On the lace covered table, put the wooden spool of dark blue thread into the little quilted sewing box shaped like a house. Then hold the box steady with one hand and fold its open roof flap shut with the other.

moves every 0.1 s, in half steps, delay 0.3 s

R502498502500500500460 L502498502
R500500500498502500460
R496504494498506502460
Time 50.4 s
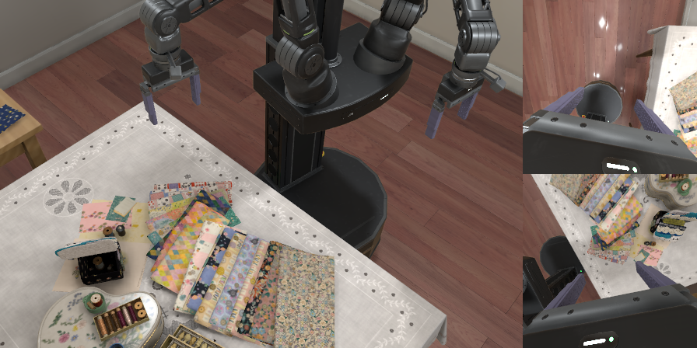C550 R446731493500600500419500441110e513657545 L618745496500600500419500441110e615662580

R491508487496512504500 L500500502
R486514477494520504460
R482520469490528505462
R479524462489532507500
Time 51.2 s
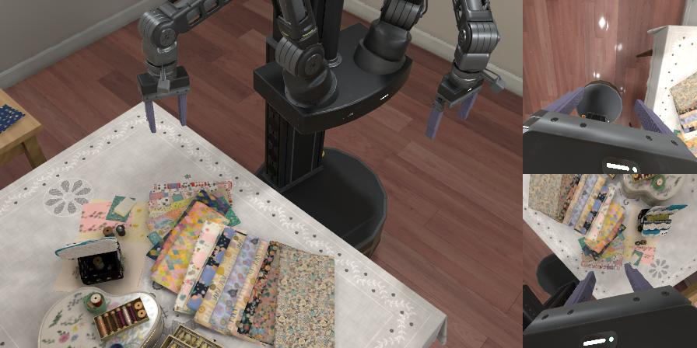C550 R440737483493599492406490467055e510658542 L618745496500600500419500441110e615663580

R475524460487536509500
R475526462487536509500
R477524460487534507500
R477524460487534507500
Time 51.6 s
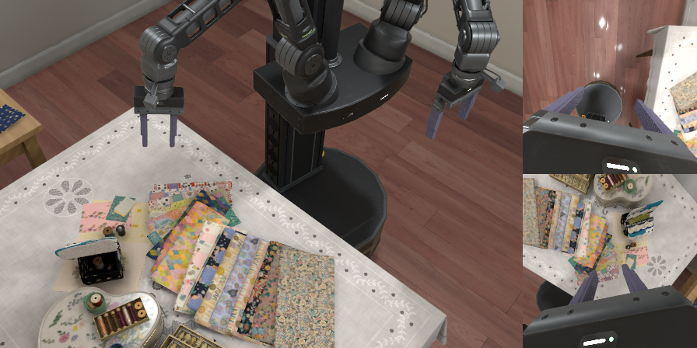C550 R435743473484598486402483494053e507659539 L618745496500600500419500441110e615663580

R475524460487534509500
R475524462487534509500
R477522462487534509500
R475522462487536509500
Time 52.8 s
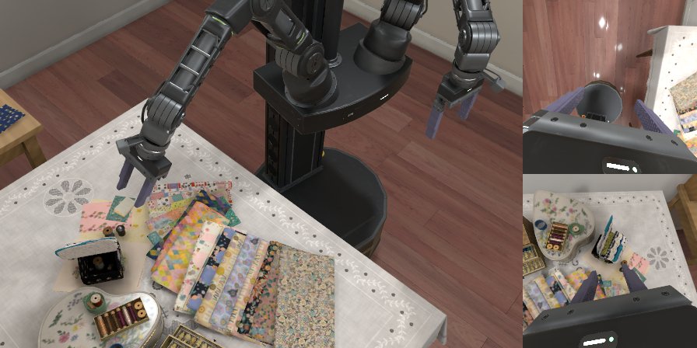C550 R418761446455588485432477570053e492670522 L618745496500600500419500441110e615663580

R477522466487534509500e479542458
R477524466487534509500
R476522470487530507500
R480520476490524505500
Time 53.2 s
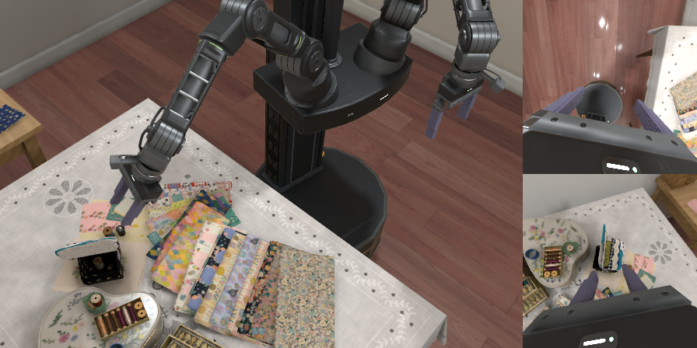C550 R413766439448585490451480585053e489676515 L618745496500600500419500441110e615663580

R485516485494516504500
R488514493496508502500
R492508499498504502500
hold
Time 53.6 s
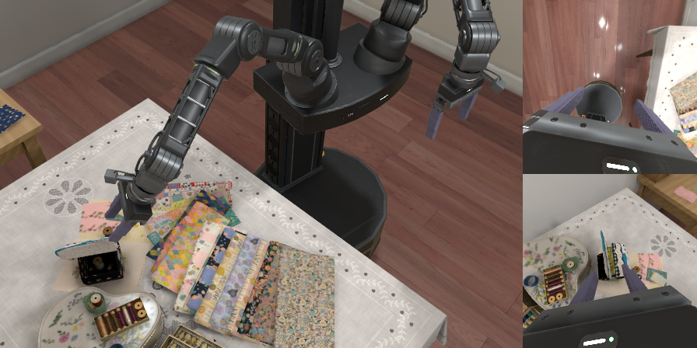C550 R408772432442582496472485595053e485687505 L618745496500600500419500441110e615663580

hold
hold
hold
hold
R502496504
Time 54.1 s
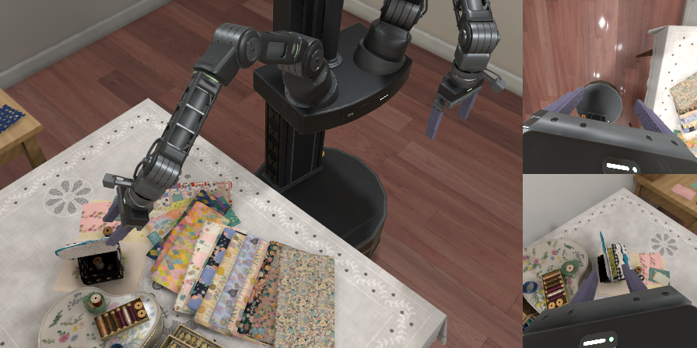C550 R407773431442581496474486596053e485689504 L618745496500600500419500441110e615663580

hold
R500496504
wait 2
R496506502
R488516501
R476532500
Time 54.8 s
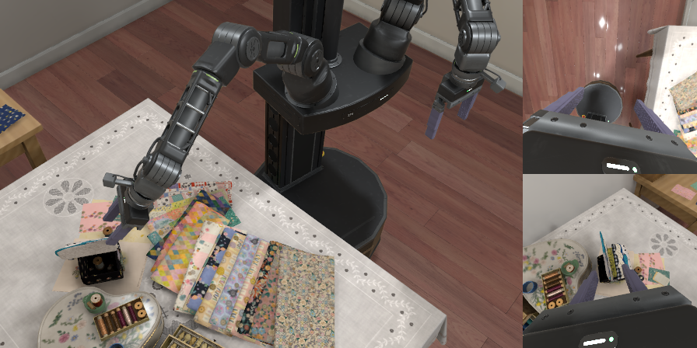C550 R407773432442581496474486596053e485688505 L618745496500600500419500441110e615663580

R466542499
R460552501
R458556499
R462550499
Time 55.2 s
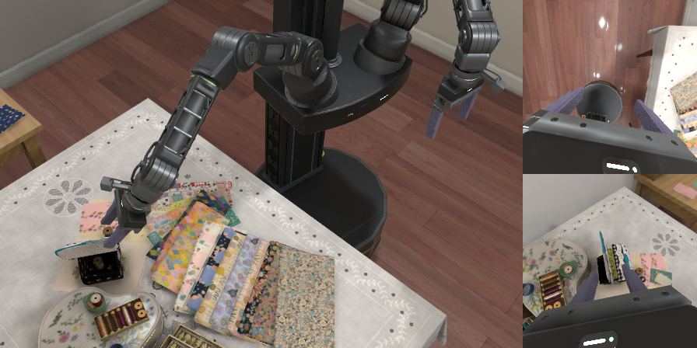C550 R404777431442581496474486596053e483692503 L618745496500600500419500441110e615663580

R468540500
R478528500
R488518501
R494506502
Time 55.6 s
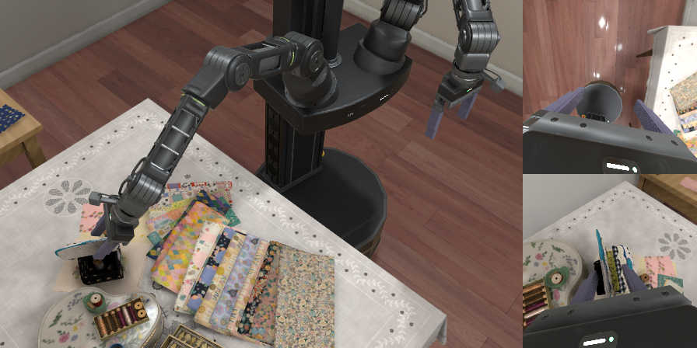C550 R395789431442581497474486596053e479703499 L618745496500600500419500441110e615663580

hold
hold
R502498504500500500496
hold
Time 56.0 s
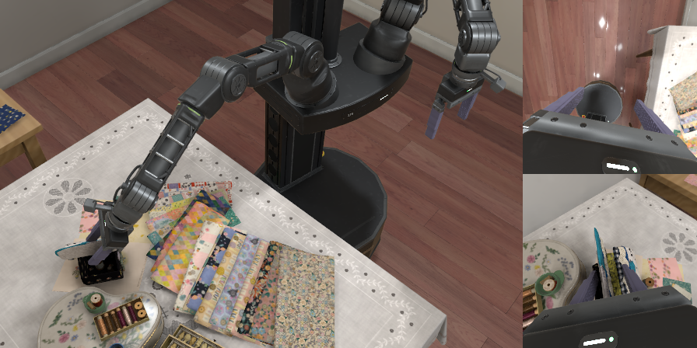C550 R392793430442581496474486596053e477708498 L618745496500600500419500441110e616663580

hold
R500498502500500500496
R500498502500500500496
R502498502500500500496
R502496502498500500496
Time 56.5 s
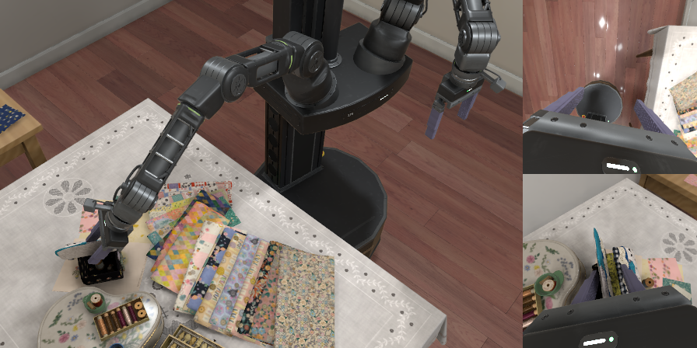C550 R392794430442581496474486596048e477708498 L618745496500600500419500441110e615663580

R502496502498500500496
R500498504500500500496
R500498504500500500496
R500498502500500500496
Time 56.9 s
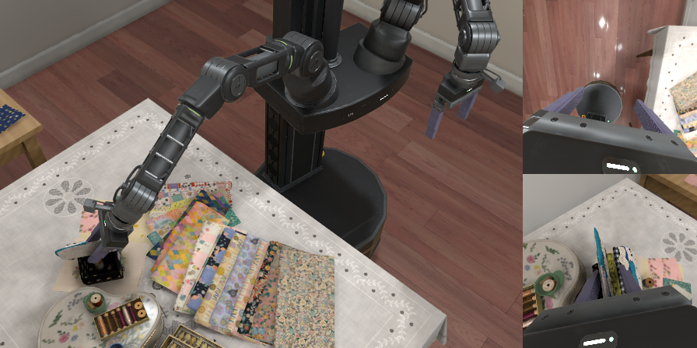C550 R392794430442581496474486596041e477708498 L618745496500600500419500441110e615663580

R502498502500500500496
R502498502500500500496
R500496504500500500496
R500498504500500500496
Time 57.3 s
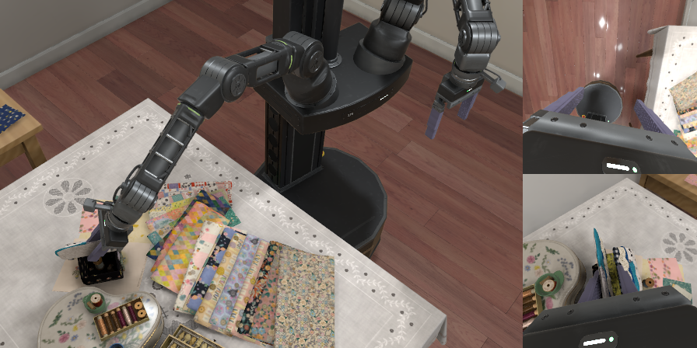C550 R392794430442581496474486596033e477708498 L618745496500600500419500441110e615663580

R502498502500500500496
R502498502500500500496
R500496502500500500496
R500498502500500500496
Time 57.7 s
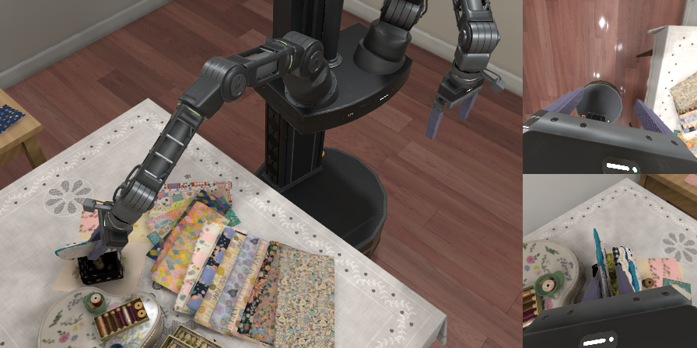C550 R392794430442581496474486596024e477708498 L618745496500600500419500441110e615663580

hold
R502498504498500500496
hold
hold
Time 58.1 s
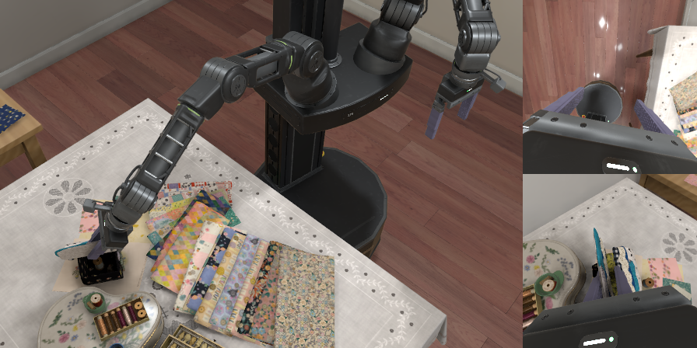C550 R392794430442581496474486596022e477709498 L618745496500600500419500441110e615663580

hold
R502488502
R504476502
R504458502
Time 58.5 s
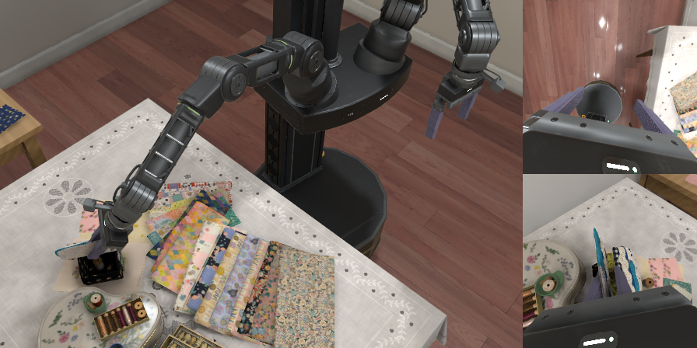C550 R392794430442581496474486596021e477708498 L618745496500600500419500441110e615663580

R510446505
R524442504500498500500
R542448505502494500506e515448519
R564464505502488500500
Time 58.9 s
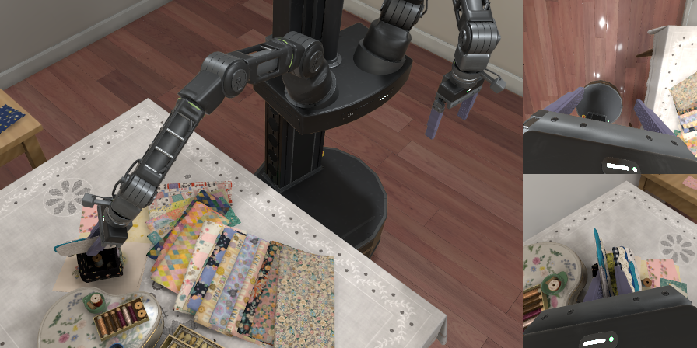C550 R393786430442581496474487596023e478703500 L618745496500600500419500441110e615663580

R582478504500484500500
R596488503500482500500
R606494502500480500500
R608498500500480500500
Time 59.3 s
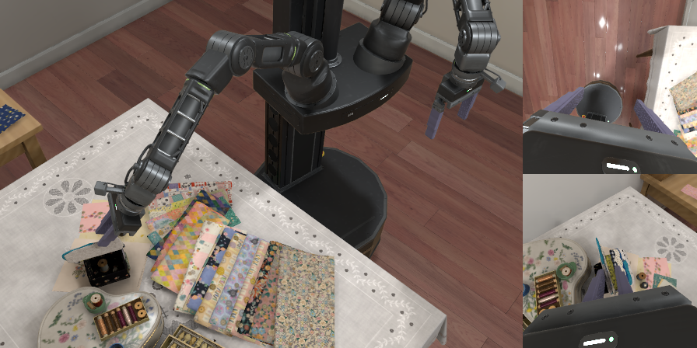C550 R406778431442581491466486593023e484689505 L618745496500600500419500441110e615662580

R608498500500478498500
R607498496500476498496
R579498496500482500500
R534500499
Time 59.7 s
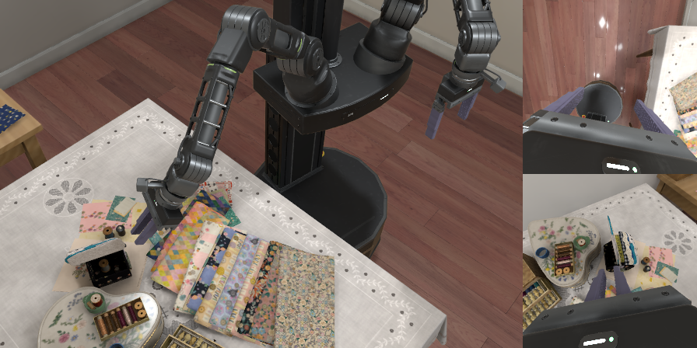C550 R427778430443581483454486587019e490680509 L618745496500600500419500441110e615662580

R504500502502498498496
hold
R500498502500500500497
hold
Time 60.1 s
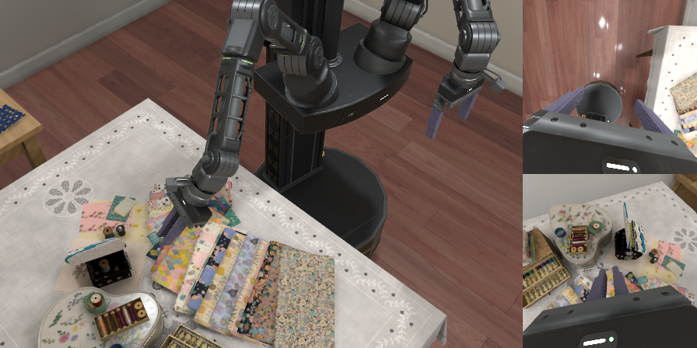C550 R440778429446581477444486582011e495674512 L618745496500600500419500441110e615662580

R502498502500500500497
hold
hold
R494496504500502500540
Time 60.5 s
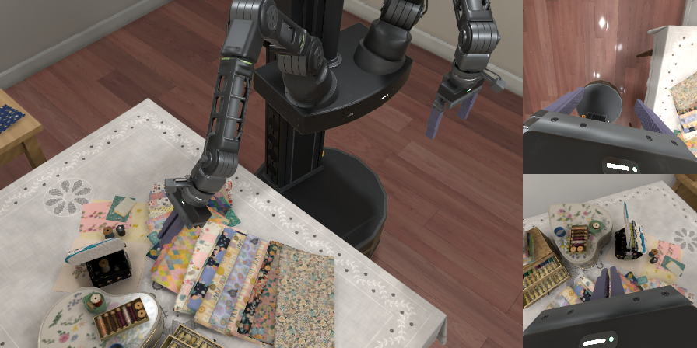C550 R440778429446581477444486582000e495675512 L618745496500600500419500441110e615662580

R486494503500502498540
R472490504500504498540
R460486505500506498540
R449484508502510496540
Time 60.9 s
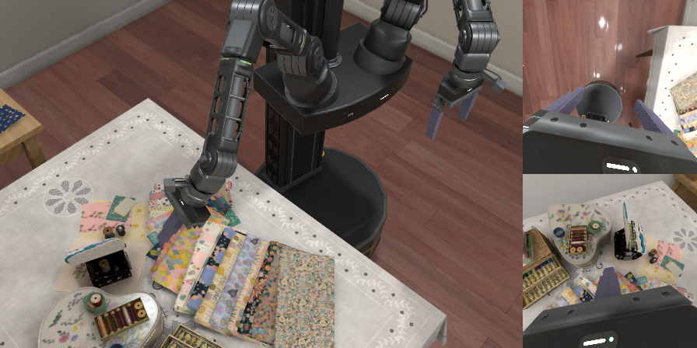C550 R439778429446581478445486582000e495675512 L618745496500600500419500441110e615662580

R441480508502510494540
R433478509502510494500
R433480509502512496500
R441484508502510496500
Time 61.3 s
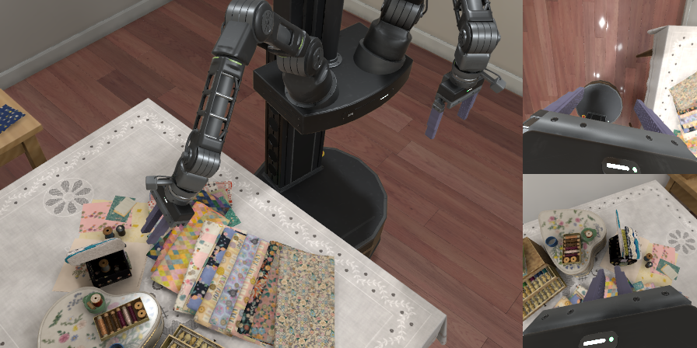C550 R429775430447583482449486585027e492676511 L618745496500600500419500441110e615662580

R449490506502508496500
R460496505500506498500
R470502504500504500500
R482504501500502500500
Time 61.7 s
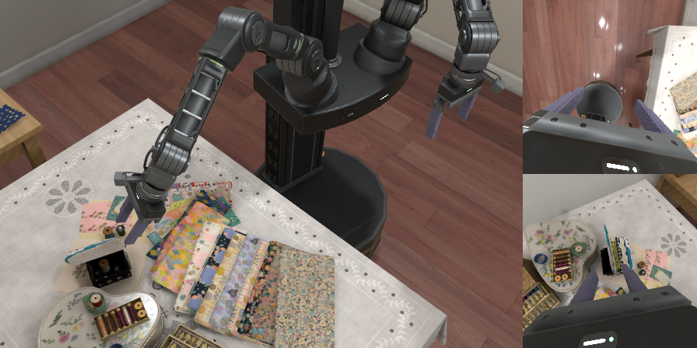C550 R414772431450586488456486589053e487683509 L618745496500600500419500441110e615662580

R492506501
R498504502
hold
hold
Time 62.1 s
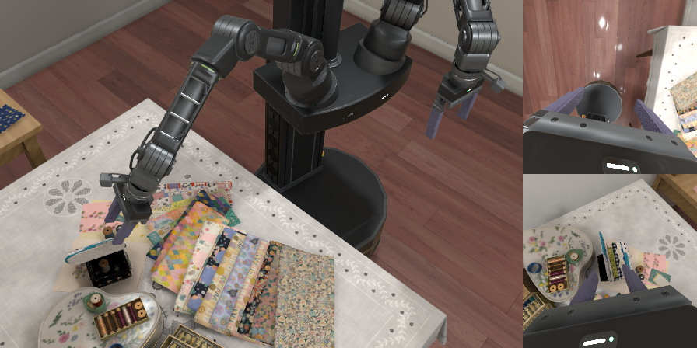C550 R410773431450586490458486589053e485686507 L618745496500600500419500441110e615662580

R496504502
R490516501
R480532498
R472544498
R468552496
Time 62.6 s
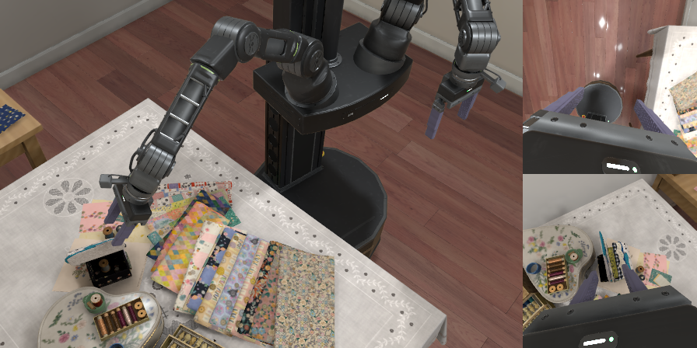C550 R409774431450586490458486589053e484687506 L618745496500600500419500441110e615662580

R466554495
R470550496
R476540498
R484528499
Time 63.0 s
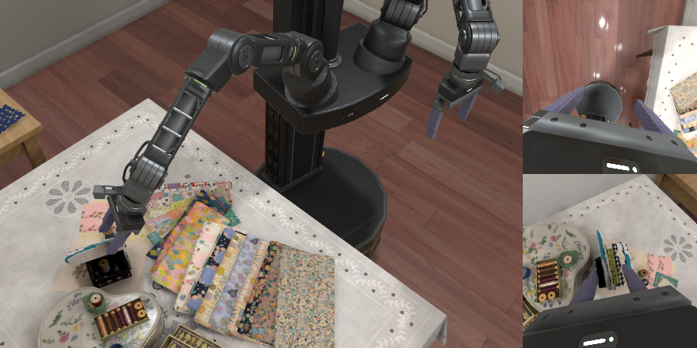C550 R403783430450586490458486589053e481694503 L618745496500600500419500441110e615662580

R488516499
R494506500
R500500502
hold
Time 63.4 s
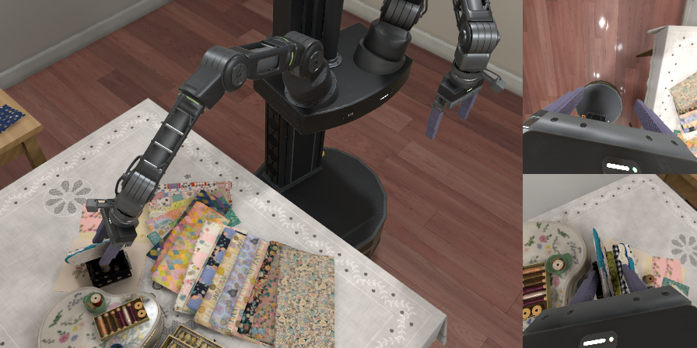C550 R398793429450586490458486589053e477704500 L618745496500600500419500441110e616662580

R502496502500500500494
hold
hold
R500498502500500500494
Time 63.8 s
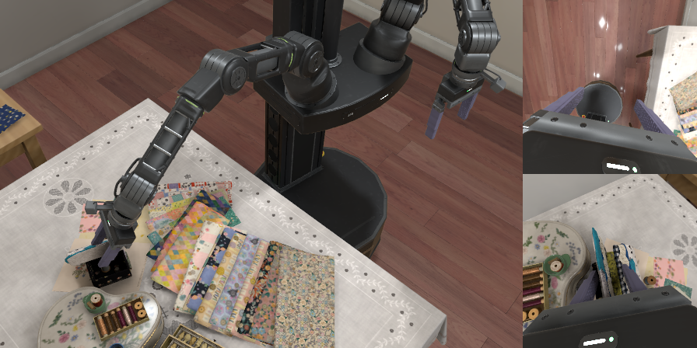C550 R397794429450586490458486589053e477704500 L618745496500600500419500441110e615662580

hold
R502498504500500500494
hold
R500496502498500500494
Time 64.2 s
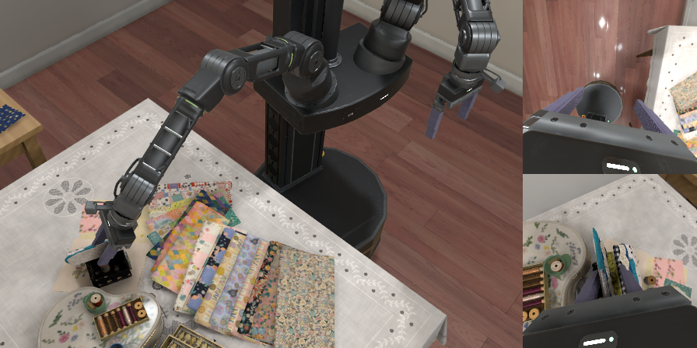C550 R397794428450586490458486589042e477704500 L618745496500600500419500441110e615662580

R500498502
R500498502500500500494
hold
R502498502500500500494
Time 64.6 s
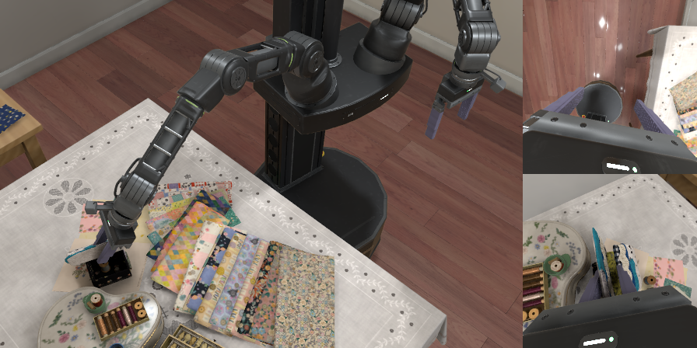C550 R397794428450586490458486590030e477704500 L618745496500600500419500441110e615662580

hold
R502498502500500500494
hold
R502498502500500500494
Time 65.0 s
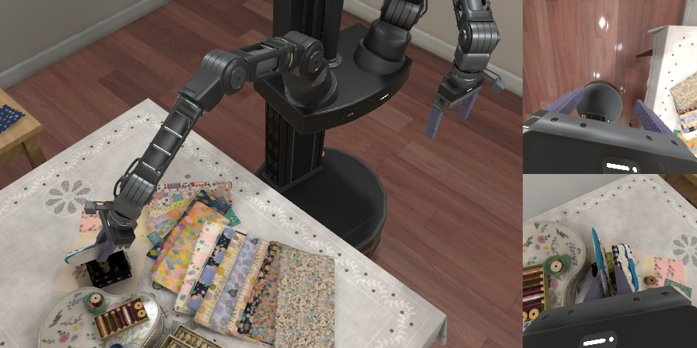C550 R397794428450586490458486590022e477704500 L618745496500600500419500441110e615662580

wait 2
R500494504
R500486504
R500474502
R502468502
R502466502e497490510
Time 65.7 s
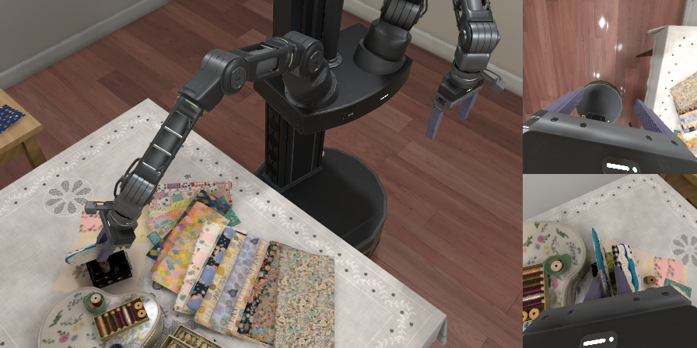C550 R397793428450586490458486590021e477704500 L618745496500600500419500441110e615662580

R500472504
R498484504
hold
R502496502
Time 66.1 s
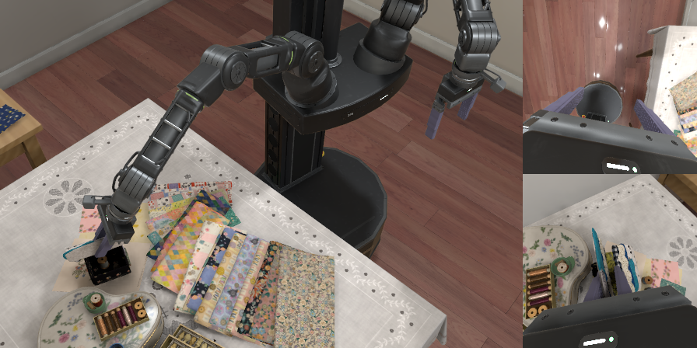C550 R397787429450586490458486590021e477701502 L618745496500600500419500441110e615662580

hold
R502496504
R508494507
R515490511500498500500
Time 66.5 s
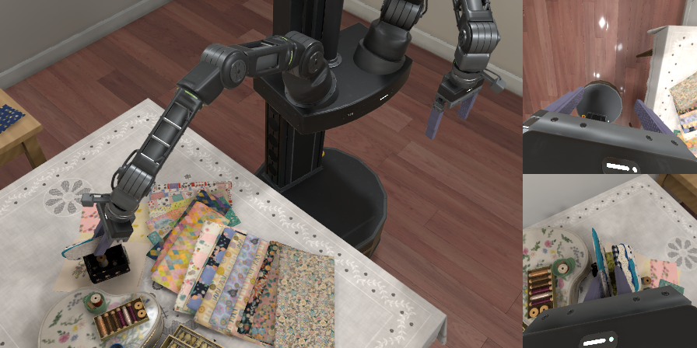C550 R397786428450586490458486590021e477701502 L618745496500600500419500441110e615662580

R529484516
R542482521500498500500
R556480524500496500500
R570480523500492500500
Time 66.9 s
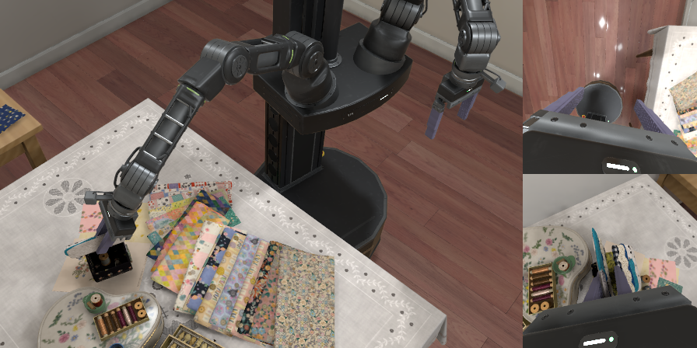C550 R399786430450586489457486589021e478699503 L618745496500600500419500441110e615662580

R581484518500490500500
R589490513500486500500
R596494507500482498500
R600496504502482498500
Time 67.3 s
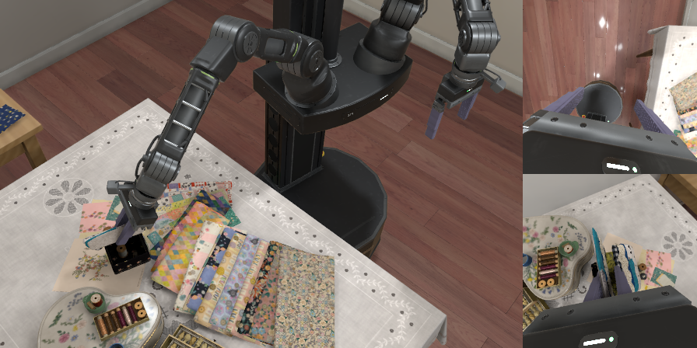C550 R413782434450586487453486587021e484686507 L618745496500600500419500441110e615662580

R600498498502480500500
R603498494500478500500
R603498490500476498500
R603500488500476498500
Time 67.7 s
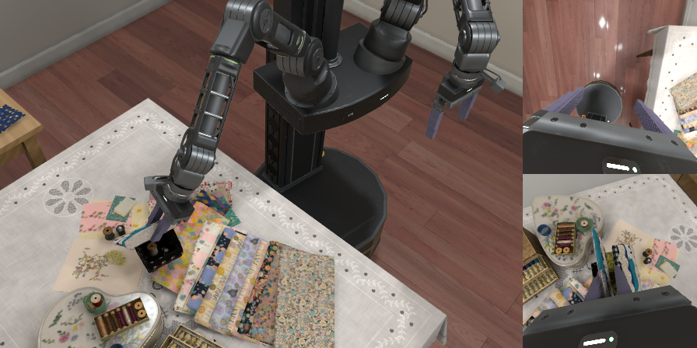C550 R434781435452586480442486580021e492676513 L618745496500600500419500441110e615663580

R603502486500476500500
R606500484500476500500
R606500484500474500500
R606500484500474500500
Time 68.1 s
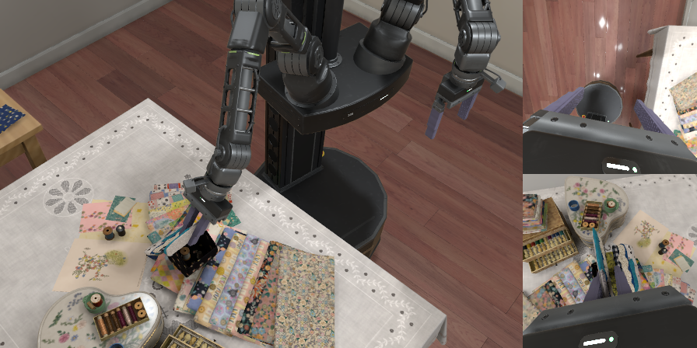C550 R459782431457586471427486567021e498670517 L618745496500600500419500441110e615663580

R603500486500476500500
R605500486500476498500
R605500486500474498500e505504490
R606500484500474500500
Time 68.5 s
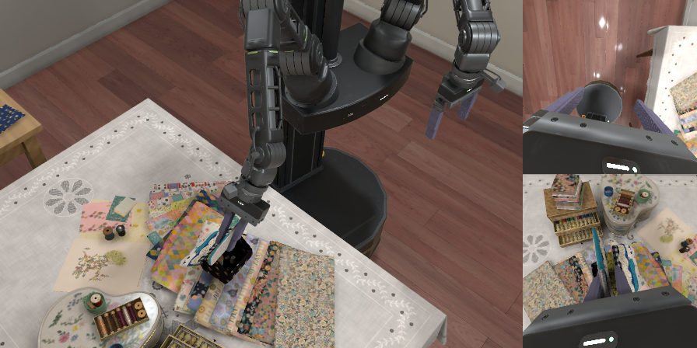C550 R480782428463586464417486553021e501669517 L618745496500600500419500441110e615663580

R603500486500476500500
R605500486500476500500
R605500486498474498500
R605500486498474498500
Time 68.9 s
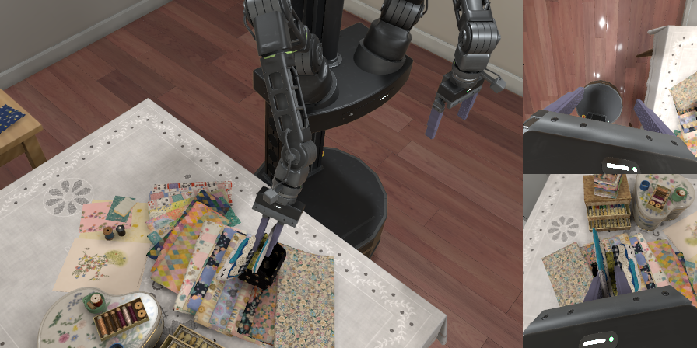C550 R503783424470586458408486536021e503669515 L618745496500600500419500441110e615662580

R605500488500476500500
R605500488500476500500
R605500486500474500500
R603502486500476500500
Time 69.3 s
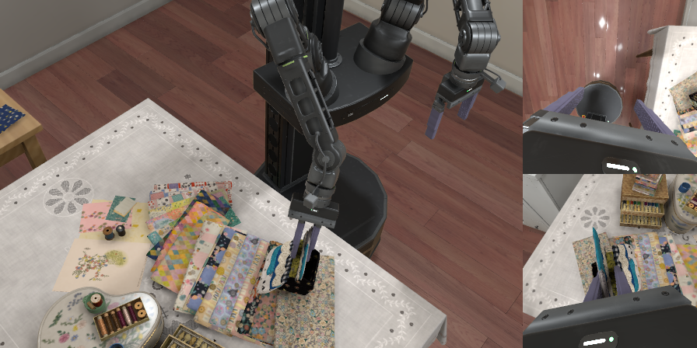C550 R526783420479586453403486518021e506671510 L618745496500600500419500441110e615662580

R597508487498478500500
R589514489498478500500
R573524492500482498500e519532465
R559532494500486498500e517534465
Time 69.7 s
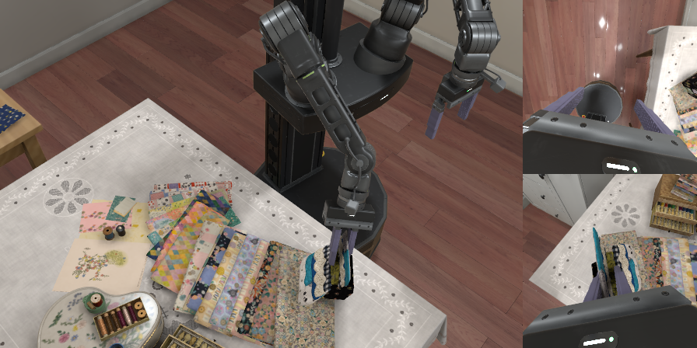C550 R551785416489586450401486498021e513677501 L618745496500600500419500441110e615662580

R540532497498490500500
R526526500498494500500
R512518503
R506510502500500500524
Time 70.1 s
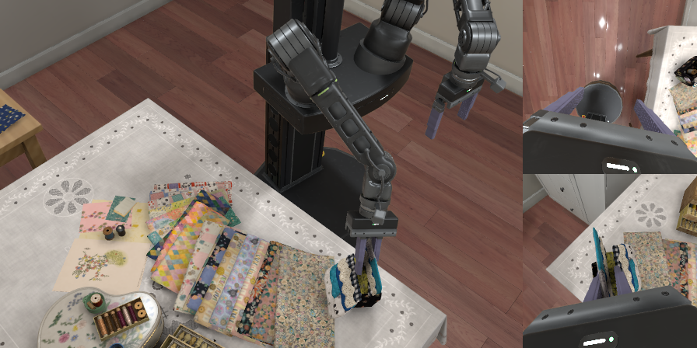C550 R564791414494586449402486488022e516682496 L618745496500600500419500441110e615662580

R502504502
hold
R500504504500500500500
hold
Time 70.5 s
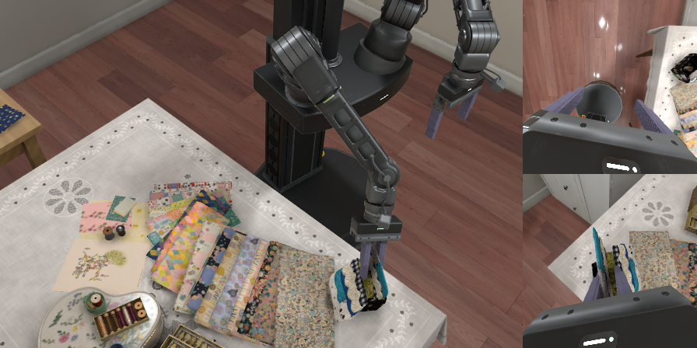C550 R566794414495586449402486486021e519685493 L618745496500600500419500441110e615662580

hold
hold
hold
R502484506
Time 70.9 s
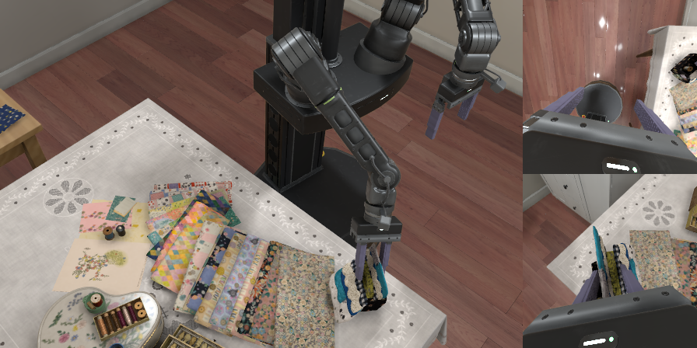C550 R566795414495586449402486486046e519685493 L618745496500600500419500441110e615662580

R503468510
R507444519
R506426525
R499420534500502500500
R491426543502504498500
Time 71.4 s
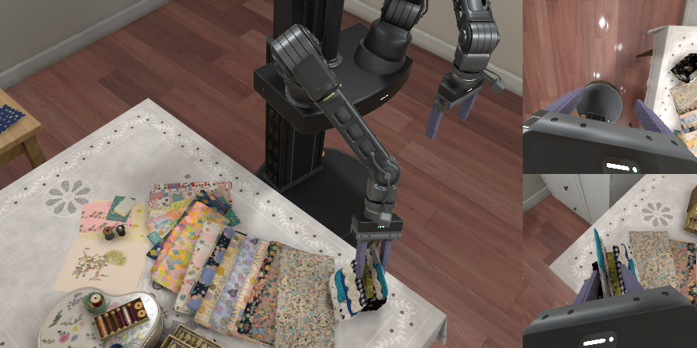C550 R567792415495586449402486486046e518683494 L618745496500600500419500441110e615662580

R472446554504508498500
R449468560504514496500
R429490557504518496500
R414504546506518496500
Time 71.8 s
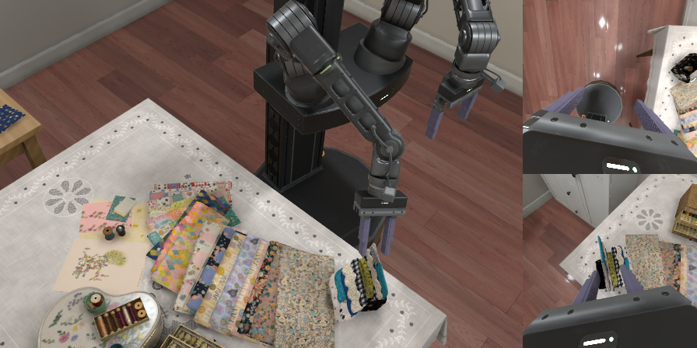C550 R567776422495586449402487488046e515673504 L618745496500600500419500441110e615662580

R403514533506518496500
R396518524506520494500
R396518522506520494500
R396516520504518496500
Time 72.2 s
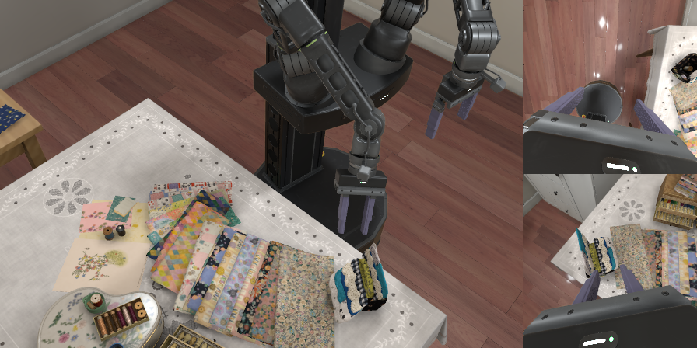C550 R552773433492588453401490499046e510666517 L618745496500600500419500441110e615662580

R396516520504518496500
R394518520506520496500
R396518520506520494500
R396516520504518494500
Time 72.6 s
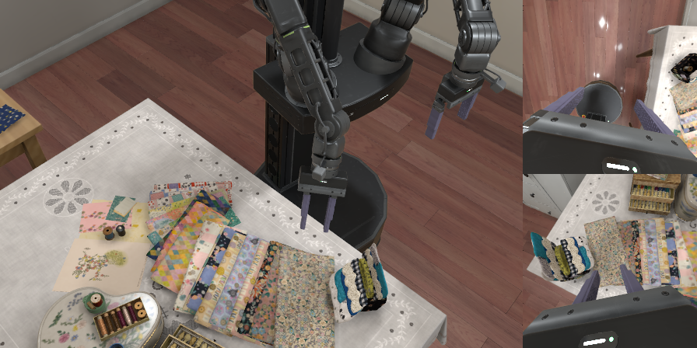C550 R526777438488590458401494514046e506662527 L618745496500600500419500441110e615662580

R396516520504518496500
R396516520504518496500
R396516522506518496500
R396516522506518496500
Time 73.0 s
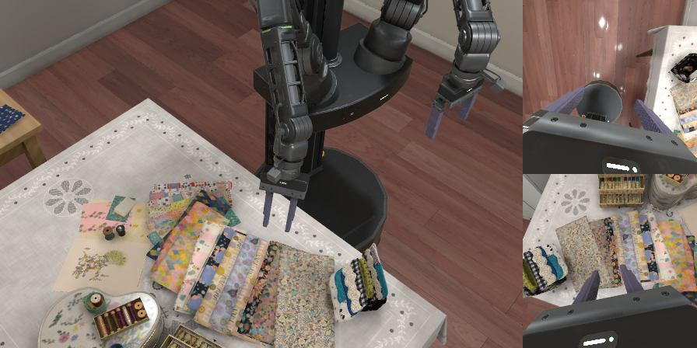C550 R506781442487592463404497526046e504662529 L618745496500600500419500441110e615662580

R396516522504520496500
R396516520504520496500
R396516520504518496500
R398518522504518496500
